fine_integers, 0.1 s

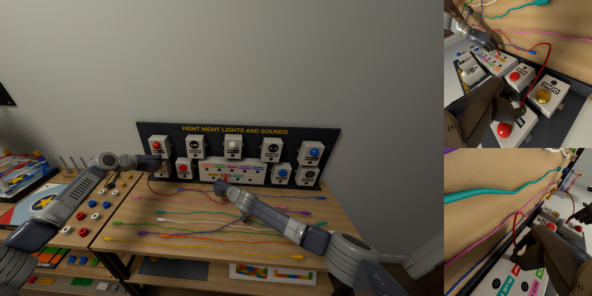R 691 39 50, 94 -8 -32, 0 97 -26, 0, tips 16 38 125, 17 54 126, 7 44 64, -10 41 58, -22 41 52. L 690 370 178, 94 15 -30, -1 91 42, 0, tips 18 -36 125, 16 -56 126, 7 -44 65, -10 -42 58, -22 -41 53. Base. Camera 116 9 628, 84 7 -53, 8 -100 0
69108,3947,4974,-1821,18948,-2494,0,1639,3779,12451,1726,5450,12555,670,4429,6424,-1030,4137,5793,-2164,4118,5250,69001,36978,17823,2835,18800,4223,0,1822,-3593,12461,1597,-5634,12597,671,-4409,6525,-969,-4222,5842,-2182,-4085,5304,0,0,0

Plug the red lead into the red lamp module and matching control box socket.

70735,3253,4991,-1701,18852,-2704,0,1602,4632,12195,1807,4667,12293,670,4436,6421,-1057,4158,5772,-2110,4096,5262,70371,36829,18114,2786,18639,4361,58,1560,-4470,12226,1698,-4918,12367,667,-4398,6476,-973,-4239,5823,-2167,-4082,5276,-18,5,5
